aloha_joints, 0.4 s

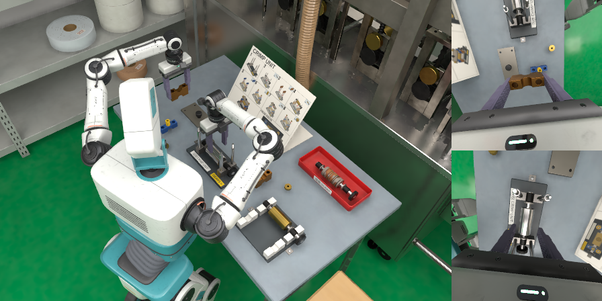R joints 110 6 -103 82 -69 82 1, 451 29 118, 0 0 -100, 95 -31 0, 60. L joints 123 39 -114 74 114 -95 102, 534 290 219, 0 0 -100, -95 31 0, 84. Torso joints 337. Base. Camera -440 -624 1422, 53 36 -77, 57 -82 0
[2.143, 0.686, -1.985, 1.283, 1.994, -1.664, 1.779, 0.65, 1.912, 0.097, -1.801, 1.435, -1.209, 1.430, 0.020, 0.47, 0.337, 0.000, 0.000, 0.000]

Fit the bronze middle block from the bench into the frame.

[2.148, 0.677, -1.977, 1.304, 1.999, -1.664, 1.810, 0.57, 2.036, 0.239, -1.752, 1.466, -1.118, 1.557, -0.070, 0.80, 0.337, 0.000, 0.000, 0.000]
